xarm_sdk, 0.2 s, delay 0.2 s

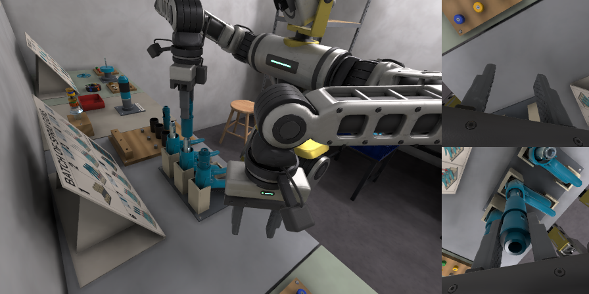R 413 -28 256, 0 0 -100, -70 -72 0, 29. L 468 290 184, 0 0 -100, 76 -65 0, 48. Base. Camera 672 426 497, -54 -63 -56, -80 60 8
right.set_servo_cartesian([413.4, -27.7, 255.8, 180.0, -0.1, -44.2])
right.set_gripper_position(227)
left.set_servo_cartesian([468.5, 290.1, 183.6, -180.0, 0.2, 49.7])
left.set_gripper_position(369)
base.move(0.0, 0.0, 0.0)

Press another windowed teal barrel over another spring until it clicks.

right.set_servo_cartesian([414.3, -27.8, 208.7, 180.0, -0.1, -44.2])
right.set_gripper_position(142)
left.set_servo_cartesian([468.5, 290.0, 183.6, -180.0, 0.1, 49.7])
base.move(-0.2, 0.0, 0.0)
